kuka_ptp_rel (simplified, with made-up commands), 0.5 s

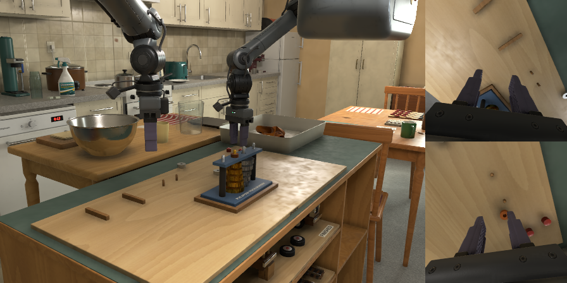R joints 83 42 -123 94 -53 -7 -112, 447 -275 85, 0 0 -100, 96 -28 0, 40. L joints 84 39 -107 106 -72 -10 21, 428 191 178, 0 0 -100, 70 -72 0, 48. Torso joints 770. Base. Camera -235 882 425, 55 -80 -25, -82 -57 1

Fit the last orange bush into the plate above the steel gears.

R: PTP_REL {A1 -0.50, A2 0.63, A3 -0.56, A4 -2.99, A5 1.32, A6 1.59, A7 -3.28}
